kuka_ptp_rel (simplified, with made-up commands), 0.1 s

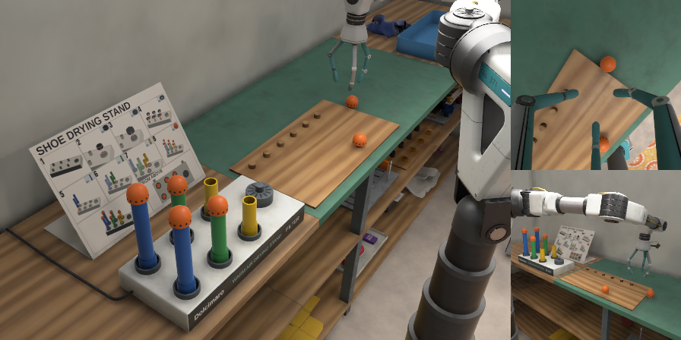R joints 86 126 -102 77 -84 76 -12, 73 -777 957, 0 2 -100, -79 61 1, 73, tips 0 -43 199, 37 21 200, -37 22 199. Torso joints 438. Base. Camera 578 773 1742, -10 -80 -58, -99 12 1

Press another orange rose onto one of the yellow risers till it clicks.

PTP_REL {A1 1.57, A2 -1.25, A3 -2.86, A4 -4.30, A5 1.08, A6 -1.19, A7 -3.18}
GRIP(73.9)
